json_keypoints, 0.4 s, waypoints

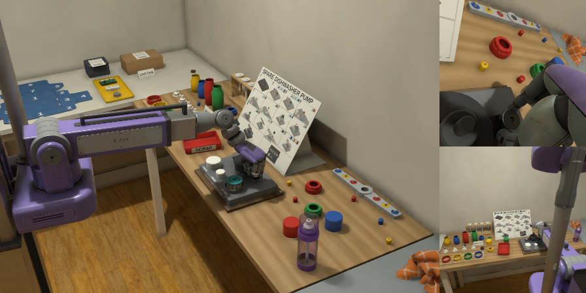R 690 -15 915, -1 1 -100, 79 -62 -1, 6, tips 14 28 122, 16 67 123, 7 32 73, -8 28 67, -17 30 59. Base. Camera 207 -1366 1856, 22 84 -50, 96 -28 -5
{"arm": {"points": [690.9, -15.4, 1035.0, 679.8, -6.5, 915.1, 700.3, -22.6, 914.9], "thumb": [13.8, 28.3, 121.7], "index": [16.1, 66.8, 122.9], "middle": [6.9, 31.9, 73.0], "ring": [-7.8, 28.0, 67.5], "little": [-17.0, 30.1, 58.5]}, "base": [0.0, 0.0, 0.000]}

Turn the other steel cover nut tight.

{"arm": {"points": [691.4, -15.4, 1035.0, 673.6, -16.1, 915.3, 705.7, -13.6, 914.8], "thumb": [14.1, 24.3, 121.7], "index": [15.9, 71.0, 122.9], "middle": [6.9, 31.9, 73.2], "ring": [-7.8, 28.0, 67.3], "little": [-16.9, 29.4, 59.1]}, "base": [0.3, 0.0, 0.000]}
